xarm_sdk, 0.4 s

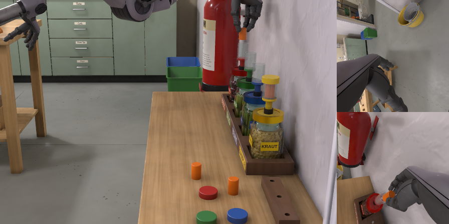R 702 -276 273, 0 0 -100, 100 -7 0, 17, tips 15 29 124, 22 62 125, 5 61 126, -12 41 59, -27 39 54. L 275 436 180, -48 48 -73, -88 -29 39, 96, tips 15 12 123, 26 -105 124, 5 -106 125, -16 -106 122, -40 -102 103. Base. Camera -479 -1228 507, 63 70 -33, 74 -67 0
right.set_servo_cartesian([701.7, -276.1, 273.3, -179.7, 0.0, 86.1])
right.set_gripper_position(148)
right.move_thumb(15.1, 29.5, 124.3)
right.move_index(21.7, 61.5, 125.2)
right.move_middle(5.0, 60.7, 125.5)
right.move_ring(-11.6, 41.3, 59.2)
right.move_little(-27.4, 38.6, 54.1)
left.set_servo_cartesian([274.7, 436.2, 180.0, 152.2, 33.8, -88.1])
left.set_gripper_position(850)
left.move_thumb(15.0, 12.0, 123.1)
left.move_index(25.9, -105.4, 124.4)
left.move_middle(5.0, -106.2, 125.3)
left.move_ring(-16.1, -106.4, 121.7)
left.move_little(-39.7, -102.0, 103.2)
base.move(0.0, 0.0, 0.0)

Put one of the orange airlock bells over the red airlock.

right.set_servo_cartesian([707.8, -274.4, 270.2, -180.1, 0.0, 87.4])
right.set_gripper_position(15)
right.move_thumb(15.7, 36.2, 122.7)
right.move_index(21.8, 58.0, 124.3)
right.move_middle(5.0, 57.3, 124.3)
right.move_ring(-11.4, 40.8, 60.0)
right.move_little(-27.1, 38.7, 54.0)
left.set_servo_cartesian([274.2, 436.3, 180.0, 152.1, 33.8, -88.1])
base.move(0.0, -0.1, 0.0)
